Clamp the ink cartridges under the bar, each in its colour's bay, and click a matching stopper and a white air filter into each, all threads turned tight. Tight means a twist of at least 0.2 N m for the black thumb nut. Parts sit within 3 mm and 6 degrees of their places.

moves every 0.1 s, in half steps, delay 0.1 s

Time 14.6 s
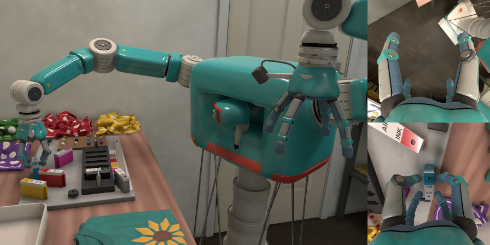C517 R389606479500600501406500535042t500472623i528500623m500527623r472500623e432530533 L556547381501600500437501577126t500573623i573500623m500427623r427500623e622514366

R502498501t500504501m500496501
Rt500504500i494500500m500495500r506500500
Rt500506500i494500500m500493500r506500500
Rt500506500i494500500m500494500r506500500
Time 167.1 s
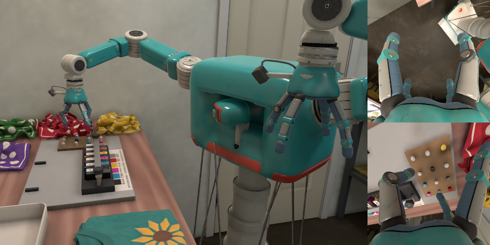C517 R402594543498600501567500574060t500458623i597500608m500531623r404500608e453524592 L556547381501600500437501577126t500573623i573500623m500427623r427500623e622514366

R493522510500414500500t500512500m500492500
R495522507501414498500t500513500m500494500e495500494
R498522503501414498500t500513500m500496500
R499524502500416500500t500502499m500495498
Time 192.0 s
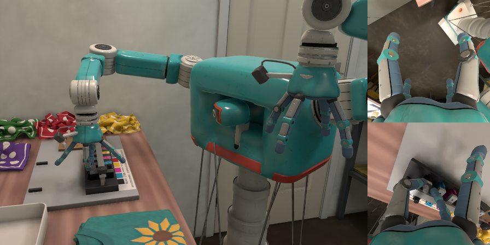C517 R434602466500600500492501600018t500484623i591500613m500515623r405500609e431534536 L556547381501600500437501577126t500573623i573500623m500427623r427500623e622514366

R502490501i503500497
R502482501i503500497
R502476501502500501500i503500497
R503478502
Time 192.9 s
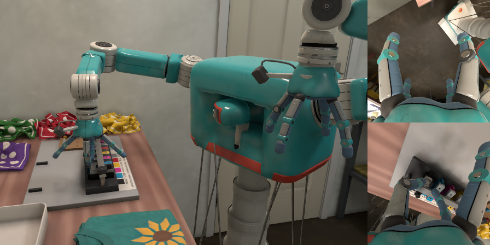C517 R435598466500600500492500600020t500483623i596500608m500517623r404500608e431532537 L556547381501600500437501577126t500573623i573500623m500427623r427500623e622514366

R513496502502498501500
R510496503t500505500m500495500
R504498501500498500500t500505500m500494500
Rt500505500m500494500
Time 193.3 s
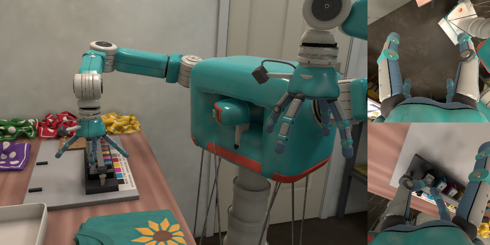C517 R437598466499600501491499600010t500489623i596500608m500512623r404500608e431532536 L556547381501600500437501577126t500573623i573500623m500427623r427500623e622514366

Rt500505500m500494500
R502498501t500505500m500494499
Rt500502499m500497498
Rt500509495i498500502m500486492r501500501
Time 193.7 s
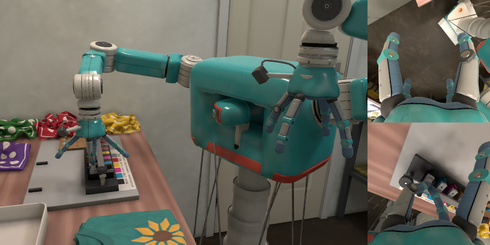C517 R437598466500600501491499600000t500494624i596500608m500506624r404500608e431532536 L556547381501600500437501577126t500573623i573500623m500427623r427500623e622514366

Rt500519486i496500503m500472478r503500503
R502498501t500522484i495500504m500469474r506500505
Rt500515490i495500504m500478484r506500505
Rt500508495i495500504m500488492r506500504
Rt500501499i495500504m500498499r505500504
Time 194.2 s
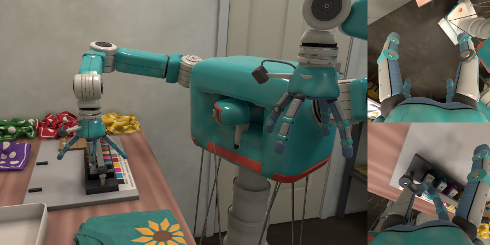C517 R437598466500600501491499600000t500496622i592500612m500503622r408500613e431532536 L556547381501600500437501577126t500573623i573500623m500427623r427500623e622514366

R502500501t500500499i494500504r506500504
R500506503i494500504m500498498
R500510503r501500500
R499512502i499500501r499500499
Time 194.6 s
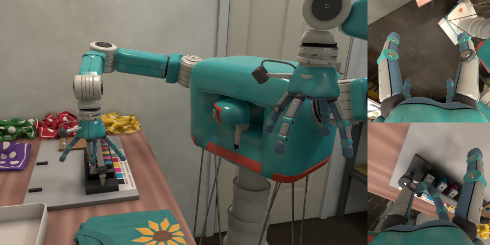C517 R437599466500600501491499600000t500494623i585500617m500504622r415500617e431532536 L556547381501600500437501577126t500573623i573500623m500427623r427500623e622514366

R499516502t500513491i502500499m500483488
R499522504503500500500t500524482i501500500m500470473r501500500
R499528504t500528475i498500501m500464462r504500503
R499532504504500498500t500527477i498500501m500465463r506500503
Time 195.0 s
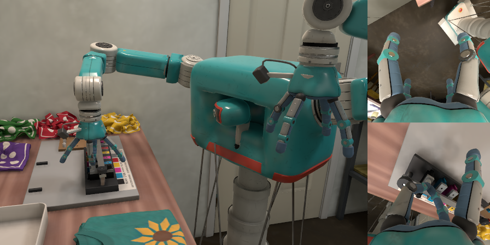C517 R436599466499600501491499600000t500496621i585500617m500503620r415500617e431533536 L556547382501600500437501577126t500573623i573500623m500427623r427500623e622514366

R498534506r506500503
Ri497500502m500464463
Rt500527477i496500502r504500502
hold
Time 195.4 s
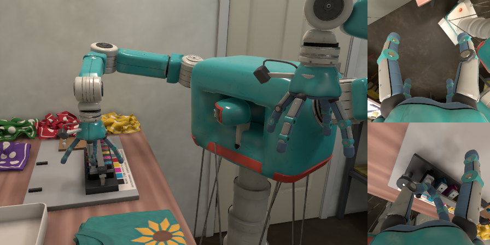C517 R437600466499600501490499600000t500496621i583500618m500504620r421500620e431533536 L556547382501600500437501577126t500573623i573500623m500427623r427500623e622514366

hold
R499508502501500498500i497500501m500463463
R501488498500500500500
R501484498t500528476i497500501r501500500
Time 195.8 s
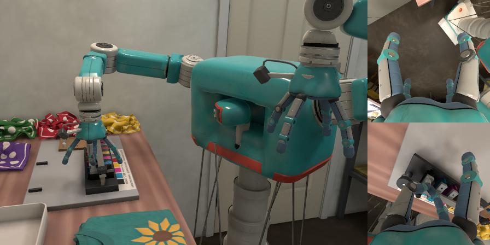C517 R437600466500600501490499600000t500496621i578500621m500503621r424500622e431533536 L556547381501600500437501577126t500573623i573500623m500427623r427500623e622514366

Rm500464461
R503490500t500527477
Rt500527476
hold
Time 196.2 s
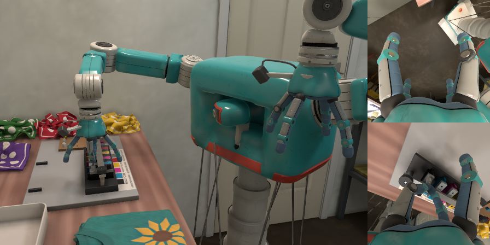C517 R437598466499600501490499600000t500496621i575500622m500503621r425500622e431532536 L556547381501600500437501577126t500573623i573500623m500427623r427500623e622514366

hold
hold
R500482503
R497468510t500522481i503500499m500469469r496500499
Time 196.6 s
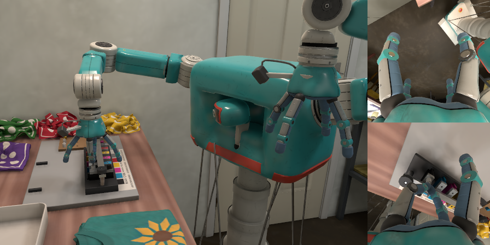C517 R437598466499600501490499600000t500496621i575500622m500503621r425500622e431532536 L556547381501600500437501577126t500573623i573500623m500427623r427500623e622514366

R488470545t500506493i510500495m500488488r491500495
R478482580t500489500i515500491m500510500r485500491
R469492603t500485501i511500493m500517503r486500491
R467496609500502500500i511500492
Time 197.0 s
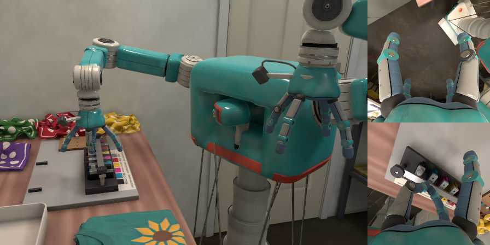C517 R434593475499600501490499600000t500493621i584500618m500503619r417500618e432529546 L556547381501600500437501577126t500573623i573500623m500427623r427500623e622514366

R469498610t500493502r493500495
R467498612t500499501i506500495m500504501r495500496
R466498611m500501500
R466498611t500501500
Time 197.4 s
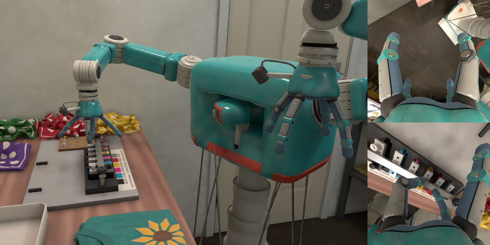C517 R427593499500600501491499600024t500481623i594500610m500518623r405500610e437527569 L556547381501600500437501577126t500573623i573500623m500427623r427500623e622514366

R466498611500502500500t500501500
R467500609m500499500
R468510605t500501500
R472524595t500501500
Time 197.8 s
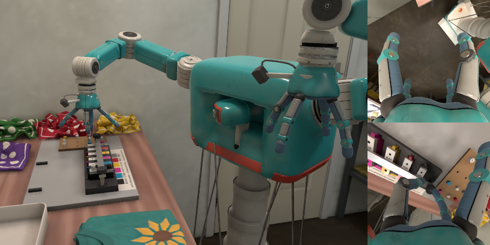C517 R420593523500600500492500600023t500482623i596500608m500518623r404500609e448524587 L556547381501600500437501577126t500573623i573500623m500427623r427500623e622514366

R477544570m500499500
R486556544500502500500
R493552520
R499540509
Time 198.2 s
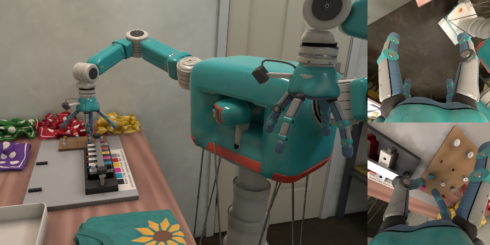C517 R415601538500600500492500600021t500483623i596500608m500517623r404500609e454524593 L556547381501600500437501577126t500573623i573500623m500427623r427500623e622514366

R500520503
hold
hold
R501508498
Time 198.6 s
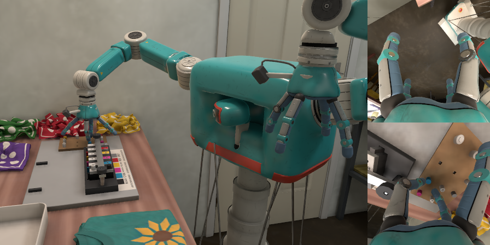C517 R414607540500600500493500600021t500483623i596500608m500517623r404500609e453525593 L556547381501600500437501577126t500573623i573500623m500427623r427500623e622514366

R500516497
R500520500
R500518500
R500510500
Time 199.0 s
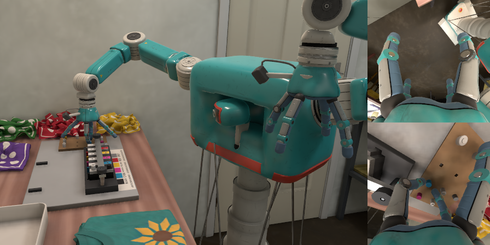C517 R414610539500600500493500600021t500483623i596500608m500517623r404500609e452526592 L556547381501600500437501577126t500573623i573500623m500427623r427500623e622514366

hold
R502498501
hold
Rt500504500m500496500
R502498501500498500500t500505500m500495500
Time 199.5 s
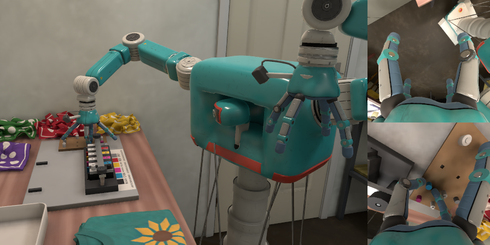C517 R414612539500600500493500600020t500483623i596500608m500517623r404500609e452527592 L556547381501600500437501577126t500573623i573500623m500427623r427500623e622514366

R502498501500494500500t500505500m500495500
Rt500505500m500495500
R500496500t500505500m500495500
Rt500504498m500494497
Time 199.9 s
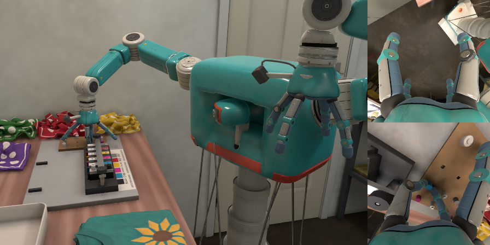C517 R414612539500600501490500600010t500489624i596500608m500512624r404500609e452527592 L556547381501600500437501577126t500573623i573500623m500427623r427500623e622514366

Rt500511492i498500502m500482488r504500503
Rt500518486i496500504m500472478r505500504
Rt500520485i495500504m500471477r505500504
R502496501i495500504m500472479r505500504
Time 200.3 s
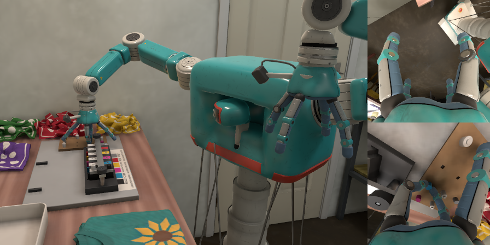C517 R414612539500600501490500600007t500490622i594500610m500510622r407500611e452527592 L556547381501600500437501577126t500573623i573500623m500427623r427500623e622514366

R502482501t500520487i495500504r505500504
R500462500t500519487i495500504r506500504
R502436497i494500504r506500504
R506416492i494500504r506500504
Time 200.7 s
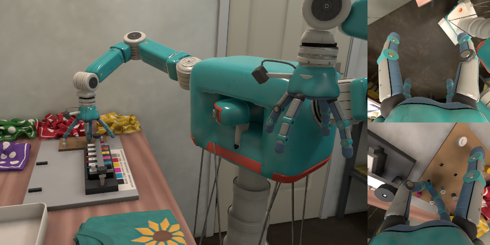C517 R414607539500600501490499600006t500490622i588500615m500510622r414500616e453526593 L556547381501600500437501577126t500573623i573500623m500427623r427500623e622514366

R516416474i494500503r506500503
R526428452i495500503r506500503
R539458425i495500503e474500471
R550484405i495500502r505500502e457502450
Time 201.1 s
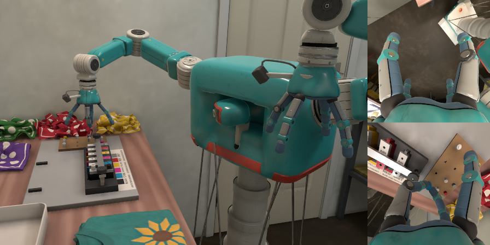C517 R418591531500600500490500600006t500490622i581500619m500510622r421500620e454523593 L556547381501600500437501577126t500573623i573500623m500427623r427500623e622514366

R554496396
R555498394
R555498394i498500501
R554498396
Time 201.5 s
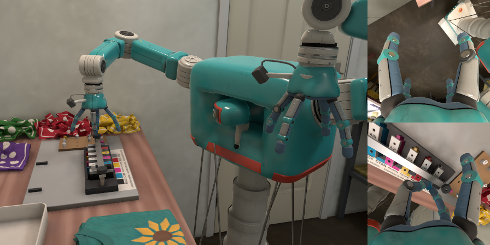C517 R429590508500600500490500600006t500490622i577500621m500510622r425500621e444524580 L556547381501600500437501577126t500573623i573500623m500427623r427500623e622514366

R556498397
R555500399
R547516413e474512405
R536532432
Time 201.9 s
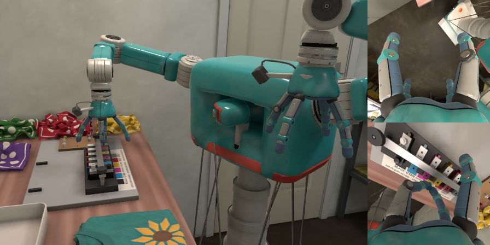C517 R441591486499600500490500600006t500490622i575500622m500510622r425500622e434527560 L556547381501600500437501577126t500573623i573500623m500427623r427500623e622514366

R521538461
R508536486
R503522500
R502506501500500500500
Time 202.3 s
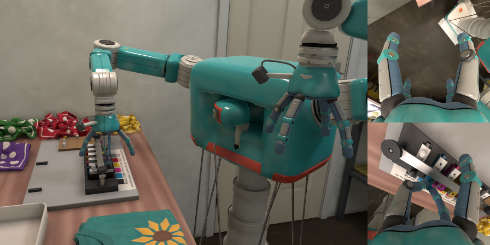C517 R444599479499600500490499600006t500490622i575500622m500510622r425500622e432531548 L556547381501600500437501577126t500573623i573500623m500427623r427500623e622514366

hold
hold
R500502500
R500506500498500499500
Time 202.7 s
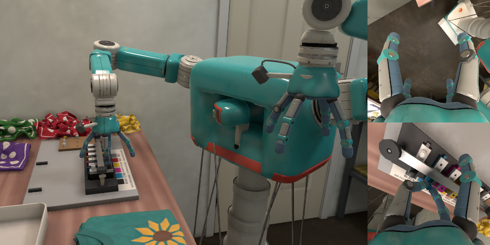C517 R444599479499600501490499600006t500490622i575500622m500510622r425500622e432532548 L556547381501600500437501577126t500573623i573500623m500427623r427500623e622514366

R502510501
R502510501
hold
hold
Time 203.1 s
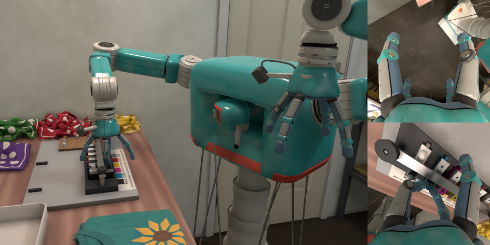C517 R444602479500600500490500600006t500490622i575500622m500510622r425500622e431533548 L556547381501600500437501577126t500573623i573500623m500427623r427500623e622514366

hold
R499502502t500525480m500464467
R499508502t500527479m500463464
R500508503t500527478m500463463
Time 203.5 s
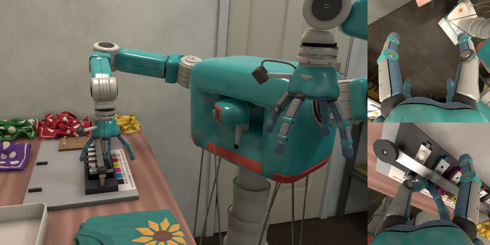C517 R444603479500600500490500600006t500490622i575500622m500510622r425500622e431533548 L556547381501600500437501577126t500573623i573500623m500427623r427500623e622514366

R500510503
R499514504503500500500
R499520504
R500526507504500498500
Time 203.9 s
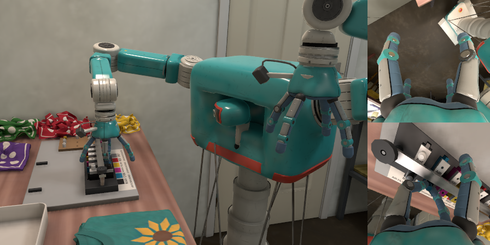C517 R444603479500600500490500600005t500491621i575500622m500510621r425500622e431534548 L556547381501600500437501577126t500573623i573500623m500427623r427500623e622514366

R500530507
R498530506
R498522506m500464467
R500506503501500498500
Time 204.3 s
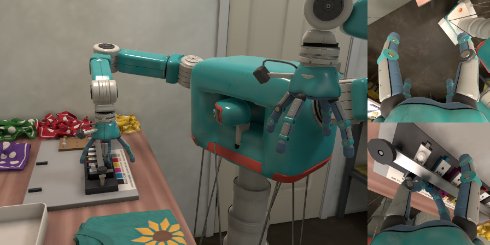C517 R444604479500600500490500600005t500490621i575500622m500509620r425500622e431534547 L556547381501600500437501577126t500573623i573500623m500427623r427500623e622514366

R502488501500500500500
R502486501
R503490500
hold
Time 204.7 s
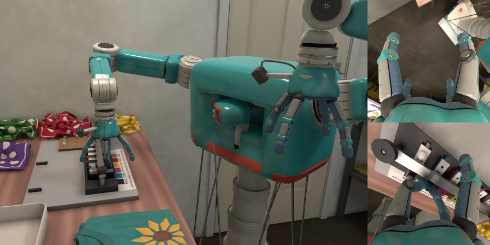C517 R444603479500600500490500600006t500490622i575500622m500509621r425500622e431534548 L556547381501600500437501577126t500573623i573500623m500427623r427500623e622514366

R500496500
Rt500522484m500470475
R502498501t500508496m500488494
R502500501t500499500m500501500
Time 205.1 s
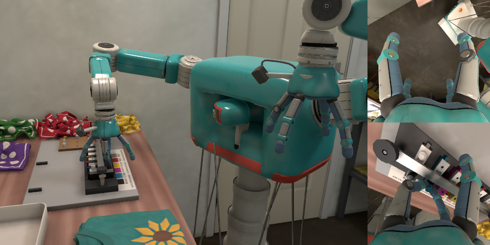C517 R444602479500600500490500600006t500490622i575500622m500509621r425500622e431533548 L556547381501600500437501577126t500573623i573500623m500427623r427500623e622514366

Rt500498500m500502500
Rt500498499m500502499
hold
Ri501500499m500501500r499500499
